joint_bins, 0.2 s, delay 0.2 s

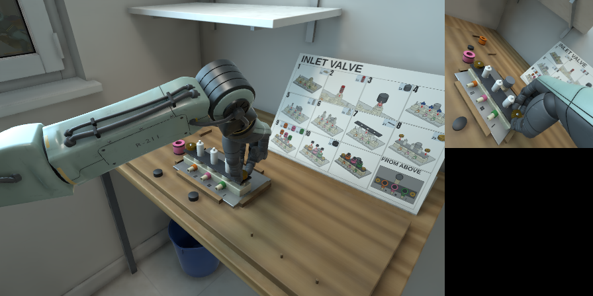R joints 74 4 99 26 -75 -43, 315 -440 88, 2 0 -100, 86 -52 2, 16, tips 18 38 148, 31 72 150, 8 74 150, -14 49 74. Torso joints 784. Base. Camera -176 -351 448, 85 -8 -52, -11 -99 -2

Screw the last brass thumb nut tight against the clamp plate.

115 122 135 92 138 186 1 129 128 129 128 129 128 128 128 128 128 128 127 128 128 128 128
